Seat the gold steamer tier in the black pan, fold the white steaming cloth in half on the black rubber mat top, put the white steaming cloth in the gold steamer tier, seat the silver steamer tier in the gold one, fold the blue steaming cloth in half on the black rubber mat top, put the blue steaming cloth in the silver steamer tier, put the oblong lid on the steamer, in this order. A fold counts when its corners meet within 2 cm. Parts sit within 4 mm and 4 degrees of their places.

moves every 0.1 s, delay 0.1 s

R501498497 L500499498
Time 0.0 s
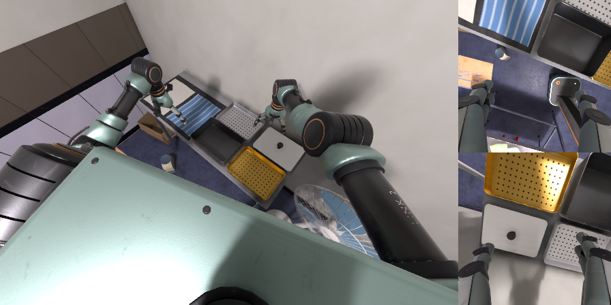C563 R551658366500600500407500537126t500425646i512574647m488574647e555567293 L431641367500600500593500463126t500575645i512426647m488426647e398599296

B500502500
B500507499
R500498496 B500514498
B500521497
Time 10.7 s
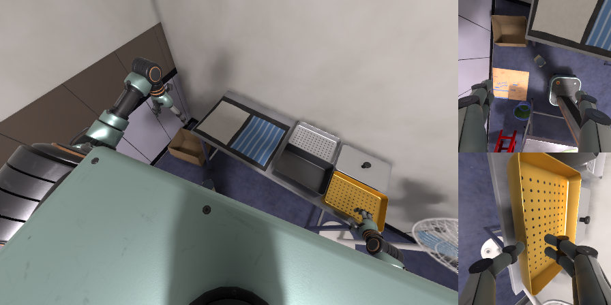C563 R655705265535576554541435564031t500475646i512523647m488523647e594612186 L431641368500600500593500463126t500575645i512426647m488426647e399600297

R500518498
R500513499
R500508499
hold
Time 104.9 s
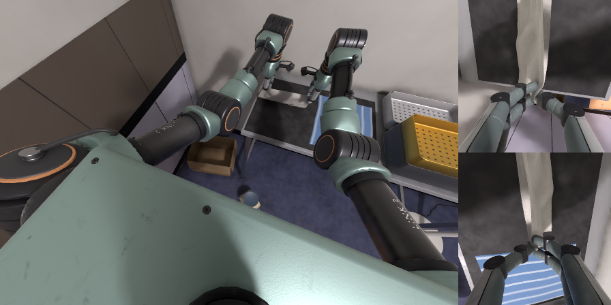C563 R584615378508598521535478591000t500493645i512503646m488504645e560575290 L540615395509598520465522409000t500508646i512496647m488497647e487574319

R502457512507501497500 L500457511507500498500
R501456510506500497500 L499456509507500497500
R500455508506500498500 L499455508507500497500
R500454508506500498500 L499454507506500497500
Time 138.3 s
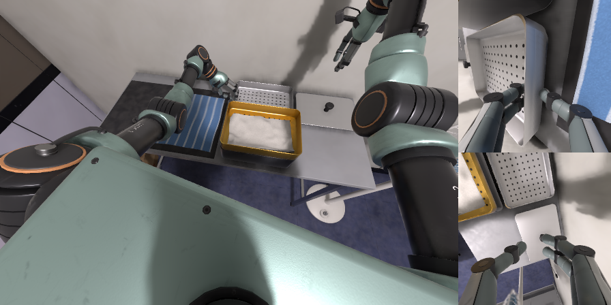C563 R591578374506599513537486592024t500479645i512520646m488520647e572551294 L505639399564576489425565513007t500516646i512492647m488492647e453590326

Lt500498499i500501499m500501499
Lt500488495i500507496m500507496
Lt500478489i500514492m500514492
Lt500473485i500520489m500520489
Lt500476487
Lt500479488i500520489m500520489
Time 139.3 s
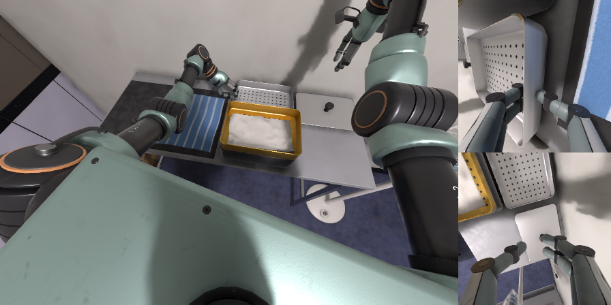C563 R591578374506599513537486592024t500479645i512520646m488520647e572551294 L505637398563577489425564513000t500510643i512493646m488493646e452591326

L500463498
L500454498i500522488m500522488
L500447498t500482491i500523487m500523487
L500447498
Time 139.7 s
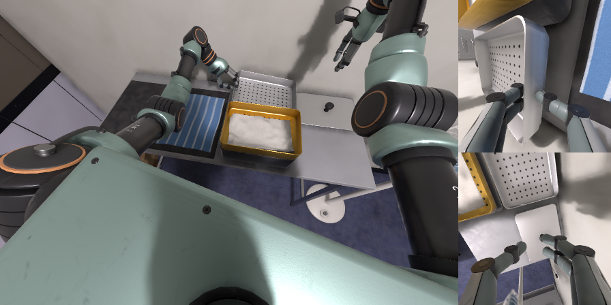C563 R591578374506599513537486592024t500479645i512520646m488520647e572551294 L505618398563577489424564513000t500508642i512492647m488492647e452588328

L499450496
L497456492
L492467483
L486482472
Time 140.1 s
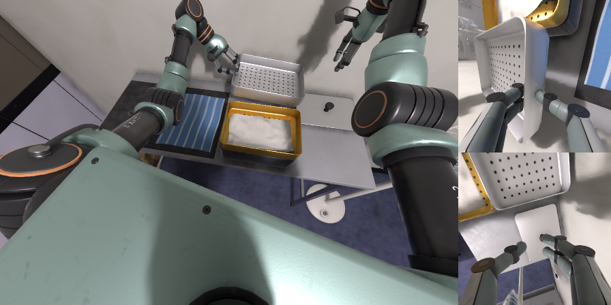C563 R591578374505599513537486592024t500479645i512520646m488520647e572551293 L503600395563577490424564513000t500509643i512493647m488493647e450586329

L484495462
L484499455
L488498452
L492495449i500523486m500523486
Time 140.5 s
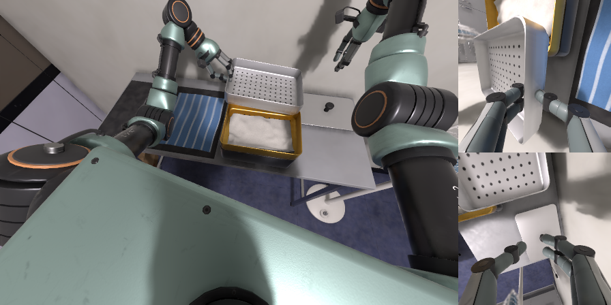C563 R591578374505599513537486592024t500479645i512520646m488520647e572551294 L497599377563577490424563513000t500509643i512493647m488492647e439598320

L496492449
L498491448499500499500
L499491450t500483492
L499491452
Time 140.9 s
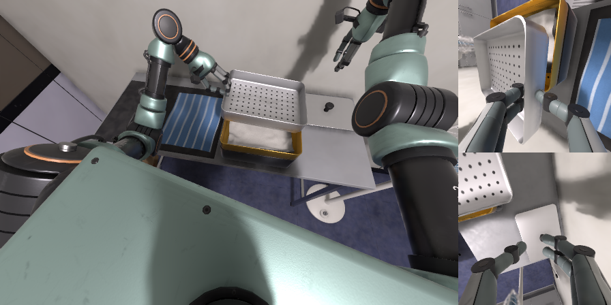C563 R591578374505599513537486592024t500479645i512520646m488520647e572551294 L495596355562578490423563513000t500509643i512493647m488493647e429605312

L499492461
L499494473
L500496484
hold
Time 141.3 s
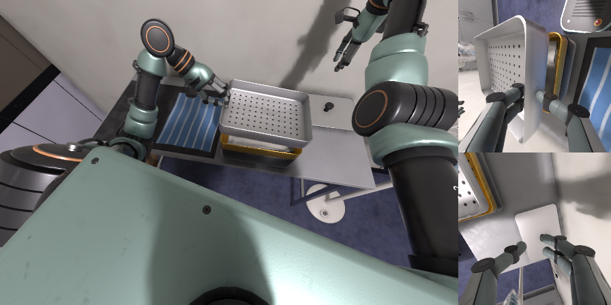C563 R591578374506599513537486592024t500479645i512520646m488520647e573551294 L495594343562578490423563513000t500509643i512493647m488493647e423606308

hold
L500498499500500498500i500524485m500524485
hold
L500498498500500498500
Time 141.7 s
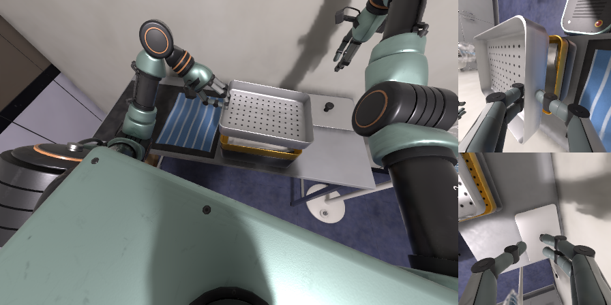C563 R591578374506599513537486592024t500479645i512520646m488520647e572551294 L494594342562577490424563513000t500509643i512493647m488493647e422606308

hold
L501499499t500484493
L500505500498500497500
L499515500496501495500
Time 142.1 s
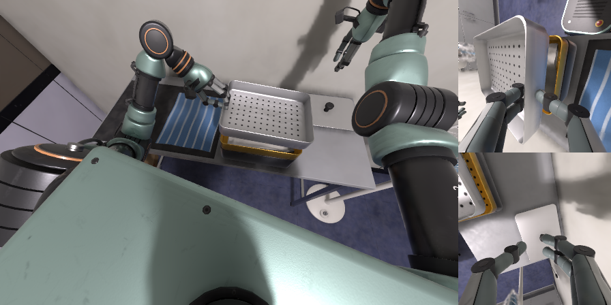C563 R591578374505599513537486592024t500479645i512520646m488520647e572551294 L494595343563577489424564512000t500509643i512493647m488493647e421607307

L499519499496501496500
L499516499
L501511499499500498500
L502507499
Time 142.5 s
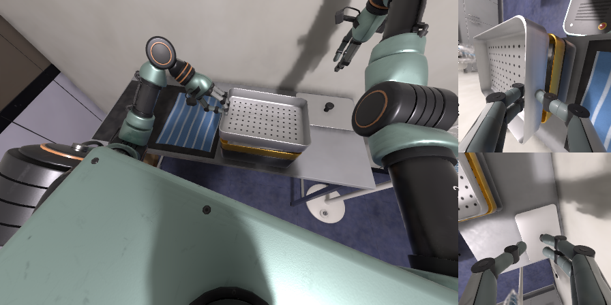C563 R591578374506599513537486592024t500479645i512520646m488520647e573551294 L494603343565574485426567510000t500509643i512493647m488493647e418609302

L503503500
L504500501501500499500
L503499500502500499500
L502500498503500498500
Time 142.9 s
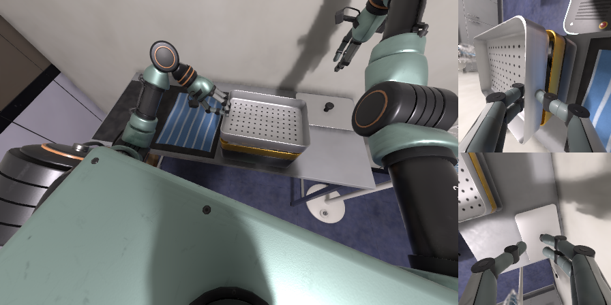C563 R591578374506599513537486592024t500479645i512520646m488520647e573551294 L495604343565575486426566511000t500509643i512493647m488493647e420610302

L501501497t500485493i500525484m500525484
L501502497501500497500
L500503498500500497500
L500503498500500496500
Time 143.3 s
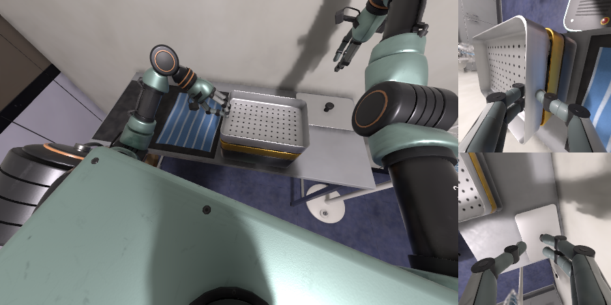C563 R591578374506599513537486592024t500479645i512520646m488520647e573551294 L495606343566574488427568513000t500509643i512493647m488493646e418610300

L500503498
L500502498499500497500
L500501499
hold
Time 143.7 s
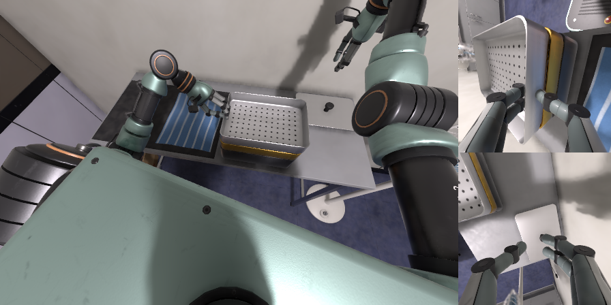C563 R591578374506599513537486592024t500479645i512520646m488520647e573551294 L495607343568572487429569512000t500510643i512494646m488493646e415610298

hold
hold
R497505496499500501500m500499500 L500499498500500500500t500492497i500513493m500513493
R492512494497500501500t500507498i500495499m500494498 L500498498t500499500i500501500m500501500
R487521491495500502500t500503500i500497500m500497500 L500493499t500502500i500499500m500499500
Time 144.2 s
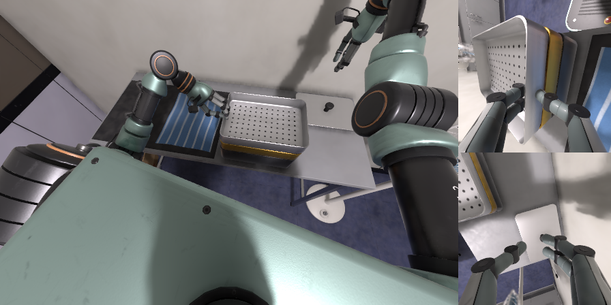C563 R590580373505599512537487592024t500479645i512520646m488520647e572552294 L495608343568573487428569512000t500510643i512493647m488493647e415610298

R484527490493500503500t500506499i500496499m500495499 L499488499t500503500i500497500m500497500
R486524491494500503500t500513495i500489496m500489496 L499480499t500504500i500497499m500497499
R490516493496500502500t500501500i500499500m500499500 L499472500t500509501i500489499m500489499
R496508495t500506498i500494499m500495499 L501470503500498500500t500512502i500488500m500488500
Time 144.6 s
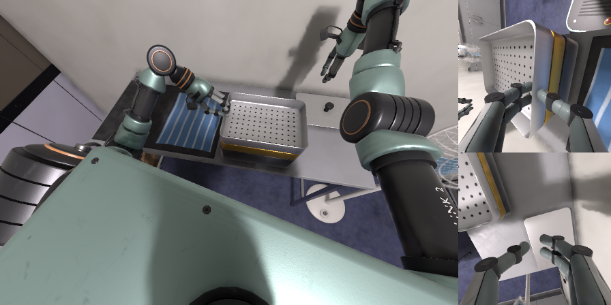C563 R584590370501600503538497593006t500489642i512512644m488511644e569558294 L494601343568572487429569512007t500514643i512490647m488490647e415607303

Rt500493504i500505503m500505503 L505473508499496501500t500508502i500490500
Rm500504502 L513481519498492501500t500503501m500495500
L520488531497488502500
R500499498 L526493538496485503500
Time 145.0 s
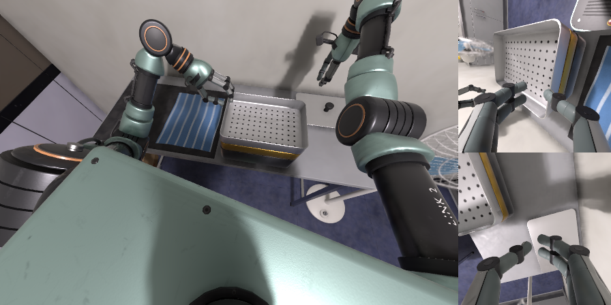C563 R583592370501600502537498593013t500484645i512515647m488514646e569558294 L498591350568573492427569504027t500523645i512479647m488479647e429606311

Rt500499500 L528496541496483503500
L528497542497482503500
L529497544497481503500
L529497544496481504500
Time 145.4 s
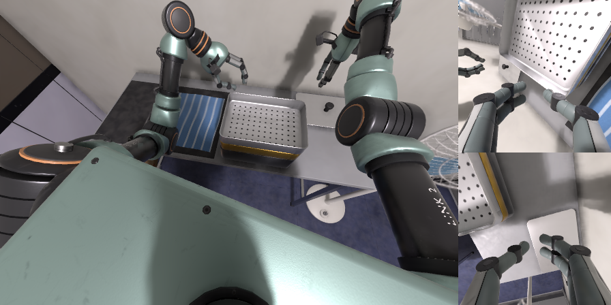C563 R583591370501600502537498593016t500483646i512516647m488516647e569558294 L510590369566575504427565480027t500522645i512479647m488479646e452602318

L528497543496482504500
L528497543497482503500
R500499498 L527497542497482504500
L523498532496482506500
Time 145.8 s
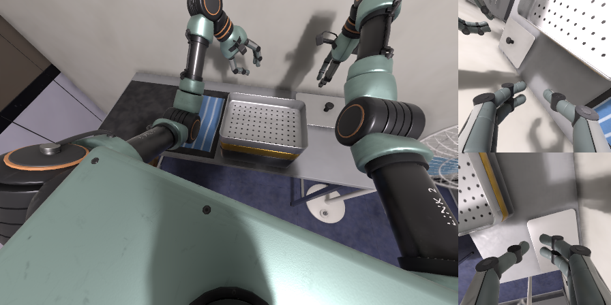C563 R583592370501600502537498593016t500483646i512516647m488516647e569558294 L522589389559579515432559457027t500522645i512479647m488479646e468591323

L519499521495483507500
L513499508495485509500
L507500497494487511500
L506500492493488511500
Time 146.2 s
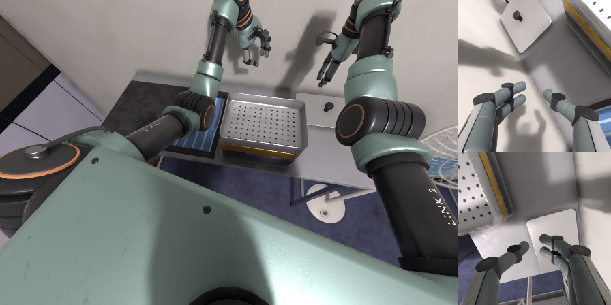C563 R583592370501600502537498593016t500483646i512516647m488516647e569558294 L529589397544587519437546437027t500522645i512479647m488479646e478581324

L506500491493488511500
L506501491493488511500
L506501492492488511500
L506501492492488512500
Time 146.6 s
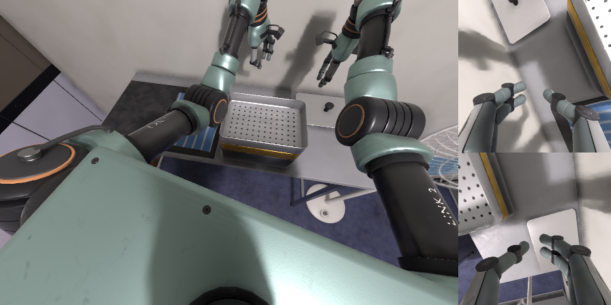C563 R583592370501600502537498593016t500483646i512516647m488516647e569558294 L532590393526595515444527421027t500522645i512479647m488479646e486574324

L506501491492488512500
L506500491493488511500
L505500493494489509500
L503500494495492507500
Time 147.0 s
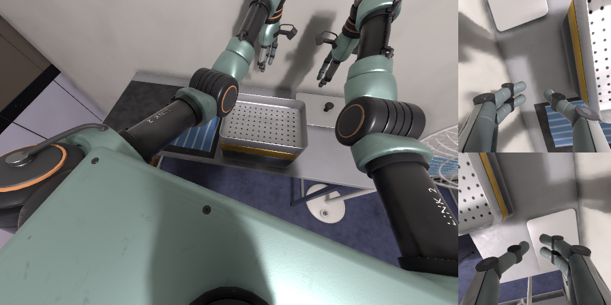C563 R583591370501600502537498593016t500483646i512516647m488516647e569558294 L534591390507600506457508410027t500522645i512479647m488479646e491561324

L501500495496495505500
hold
hold
hold
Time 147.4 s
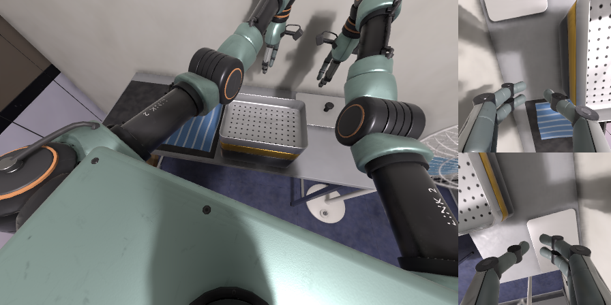C563 R583592370501600502537498593016t500483646i512516647m488516647e569558294 L535592389500600501463501407027t500522645i512479647m488479646e492556324

hold
hold
L498500498
hold
L498499498
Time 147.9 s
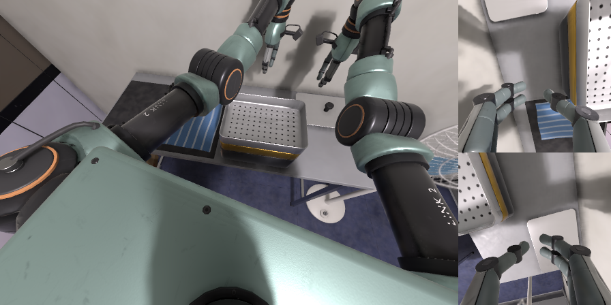C563 R583592370501600502537498593016t500483646i512516647m488516647e569558294 L535592389500600501463502407027t500522645i512479647m488479646e492556324

hold
hold
hold
B497506503
B492515508
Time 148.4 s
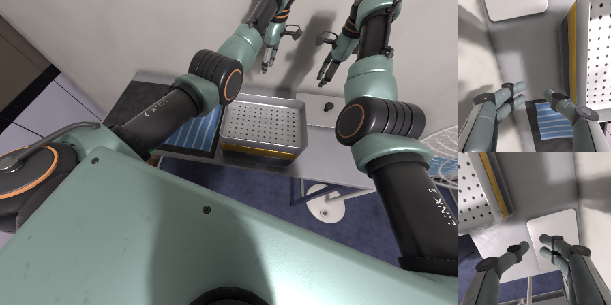C563 R583592370500600502537498593016t500483646i512516647m488516647e568558294 L534592389500600501463501407027t500522645i512479647m488479646e491556324

B486526513
B480536518
B475544522
B472550525
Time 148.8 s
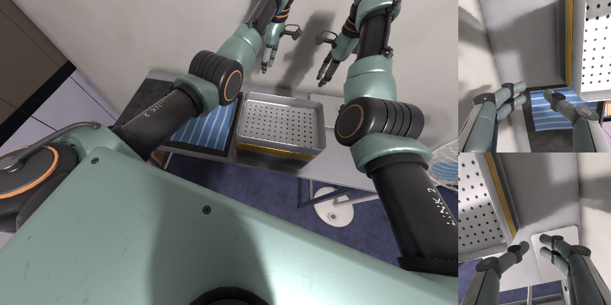C563 R582591369501600502537498593016t500483646i512516647m488516647e567559293 L534592389500600501463501407027t500522645i512479647m488479646e491557324

B470553527
B468555528
B469553527
B470552527
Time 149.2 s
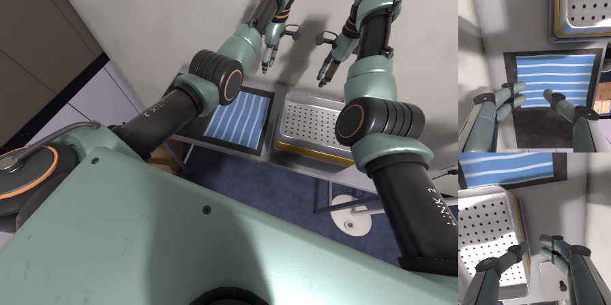C563 R583592369501600502537498593016t500483646i512516647m488516647e569559293 L535592389500600501463501407027t500522645i512479647m488479646e492556324

B474546524
B478539521
B482532517
B487523511
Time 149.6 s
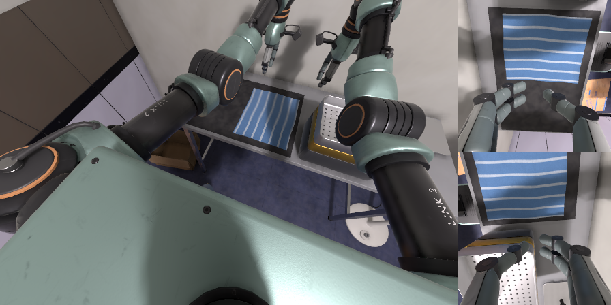C563 R584591370501600502537498593016t500483646i512516647m488516647e570558294 L535592389501600501463502407027t500522645i512479647m488479646e493556324

B494512506
hold
hold
hold
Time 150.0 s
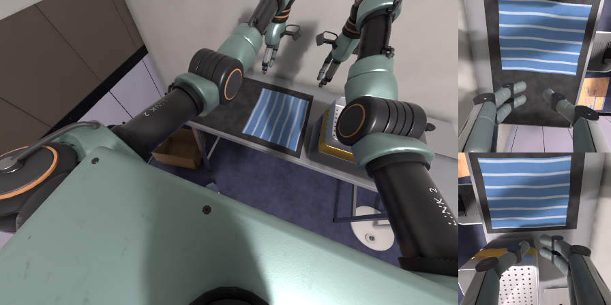C563 R583592370501600502538498593016t500483646i512516647m488516647e568558294 L535592389500600501462501407027t500522645i512479647m488479646e491556324

hold
hold
hold
hold
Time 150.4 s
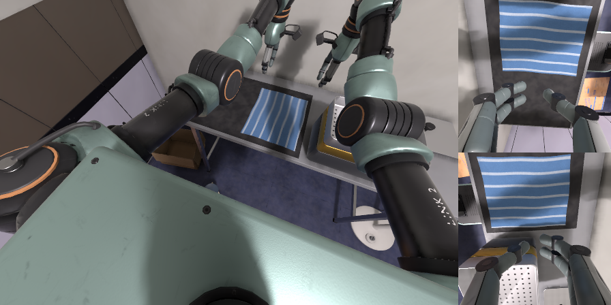C563 R583591370501600502537498593016t500483646i512516647m488516647e569559294 L535592389501600502463502407027t500522645i512479647m488479646e492556324

hold
hold
hold
R498507496 L498507496t500496500i500505500m500505500
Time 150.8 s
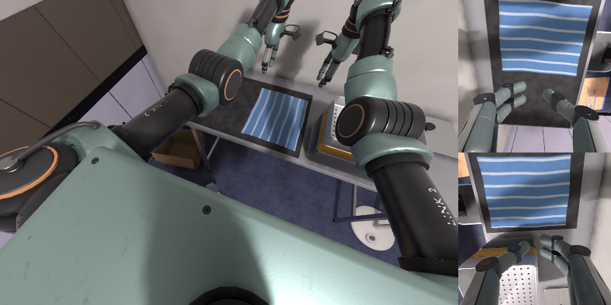C563 R583592370501600502537498593016t500483646i512516647m488516647e569558294 L535592389500600501463501407027t500522645i512479647m488479646e492556324

R498517494501500500500 L498517494501500499500
R497531493502500499500 L499530493502500499500t500496500i500505500
R497541492 L499540492502500499500i500502499
R497547490502500499500 L499546490502501499500t500492497i500506498m500505498
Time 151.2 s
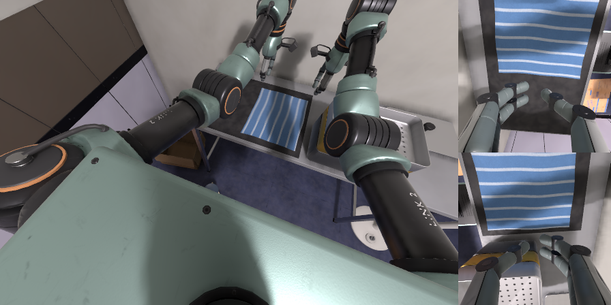C563 R582605367501600504537496593016t500483646i512516647m488516647e566572291 L534604387502600503463504407018t500518645i512483646m488483646e492570321

R497547490503501499500 L498547490503501499500t500498500i500502500m500501500
R496548490503501499500 L498547489503500499500t500495498i500504499m500504499
R496547490502500499500 L498547490503500499500t500504502i500498501m500498501
R496544491502500499500 L498544491503500499500t500503502m500499501
